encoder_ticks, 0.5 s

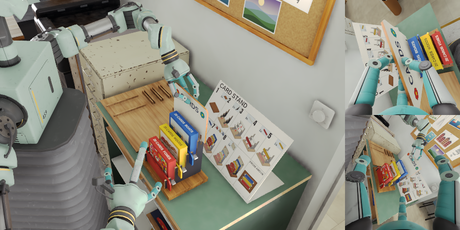R joints 23 55 -1 103 164 -93 44, 423 -251 366, 8 99 -11, 97 -5 26, 142, tips 0 -82 147, 71 41 147, -71 41 147. L joints 99 41 -89 109 103 -75 128, 569 99 336, 44 -37 -82, -78 -61 -14, 12, tips 0 6 146, 15 -10 148, -15 -10 147. Torso joints 450. Base. Camera 527 -798 1017, -2 76 -64, 100 3 1
2309,2674,2031,3220,3916,989,2548,142,0,-82,147,71,41,147,-71,41,147,3176,2517,1041,3289,3216,1191,3508,12,0,6,146,15,-10,148,-15,-10,147,450,0,0,2048

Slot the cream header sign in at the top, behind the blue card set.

2309,2675,2032,3220,3916,989,2548,142,0,-82,147,71,41,147,-71,41,147,3145,2520,1035,3298,3174,1211,3511,0,0,-11,135,11,3,143,-10,4,142,450,0,0,2048
